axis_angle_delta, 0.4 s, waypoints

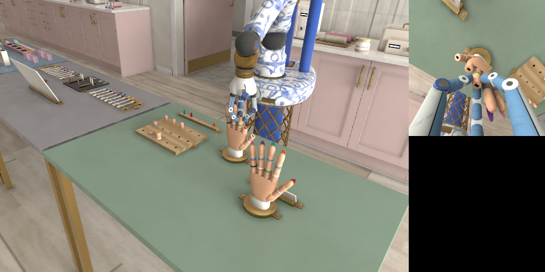R 542 -7 170, -3 -1 -100, -21 -98 2, 18, tips 0 -16 147, 14 8 146, -15 9 147. Base. Camera 1477 210 622, -82 -31 -49, -36 93 2

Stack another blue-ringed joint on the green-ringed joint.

position: 0.0 0.0 0.0; gripper: 2.3; thumb: 0.0 -0.4 0.0; index: 0.3 0.1 0.0; middle: -0.2 0.1 0.0
base: 0.0 0.0 0.0
